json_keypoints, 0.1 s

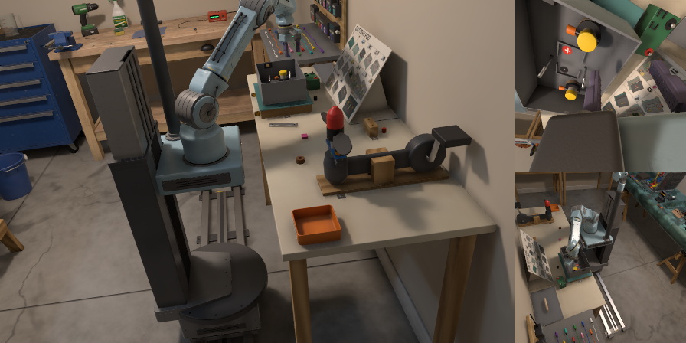R 433 509 1006, 0 0 -100, 81 58 0, 60. Base. Camera 214 -1300 1539, 1 85 -52, 99 -8 -11
{"arm": {"points": [433.1, 508.9, 1125.6, 400.1, 485.4, 1005.8, 465.3, 532.2, 1005.5]}, "base": [0.0, 0.0, 0.000]}

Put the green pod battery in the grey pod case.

{"arm": {"points": [474.5, 520.7, 1122.6, 437.5, 504.6, 1002.8, 510.7, 536.7, 1002.5]}, "base": [-0.1, -0.2, 0.000]}
